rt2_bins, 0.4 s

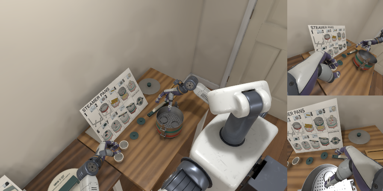R 515 -203 142, -11 70 -70, 96 -12 -27, 96, tips 15 -11 123, 24 106 124, 6 106 126, -10 40 69, -21 38 63. L 460 202 202, -26 -72 -65, -94 34 0, 16, tips 15 -31 124, 21 -62 125, 4 -62 125, -12 -63 122, -28 -65 110. Base. Camera -30 459 1233, 48 -44 -76, -70 -71 -3

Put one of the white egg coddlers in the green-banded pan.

0 128 134 140 127 127 126 45 127 137 129 128 117 129 128 118 128 128 129 125 128 128 127 128 138 128 128 128 128 212 128 128 128 128 128 128 128 128 128 128 128 128 128 128 128 128 128 128
